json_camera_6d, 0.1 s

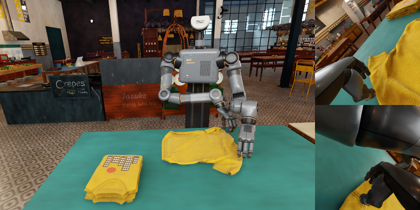R 437 144 1127, 3 95 32, 49 26 -83, 39, tips 16 19 123, 26 75 125, 6 75 125, -15 75 121. L 409 227 887, 3 95 31, 41 -29 86, 39, tips 16 -19 124, 26 -75 125, 6 -74 125, -15 -75 121. Base. Camera 1367, -3 -95 -32
{"right": {"position": [0.437, 0.144, 1.127], "rotation": [0.870, -0.183, 0.457, 0.491, 0.259, -0.832], "gripper": 0.039, "thumb": [0.016, 0.019, 0.123], "index": [0.026, 0.075, 0.125], "middle": [0.006, 0.075, 0.125], "ring": [-0.015, 0.075, 0.121]}, "left": {"position": [0.409, 0.227, 0.887], "rotation": [-0.912, -0.099, 0.397, 0.408, -0.293, 0.865], "gripper": 0.039, "thumb": [0.016, -0.019, 0.124], "index": [0.026, -0.075, 0.125], "middle": [0.006, -0.074, 0.125], "ring": [-0.015, -0.075, 0.121]}, "base": [0.000, 0.000, 0.000]}

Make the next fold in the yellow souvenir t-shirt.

{"right": {"position": [0.436, 0.144, 1.129], "rotation": [0.887, -0.174, 0.428, 0.460, 0.265, -0.847], "gripper": 0.039, "thumb": [0.016, 0.019, 0.123], "index": [0.026, 0.075, 0.125], "middle": [0.006, 0.075, 0.125], "ring": [-0.015, 0.075, 0.121]}, "left": {"position": [0.407, 0.229, 0.887], "rotation": [-0.912, -0.099, 0.398, 0.409, -0.292, 0.865], "gripper": 0.039, "thumb": [0.017, -0.020, 0.124], "index": [0.026, -0.075, 0.125], "middle": [0.006, -0.075, 0.125], "ring": [-0.015, -0.074, 0.121]}, "base": [0.000, 0.000, 0.000]}
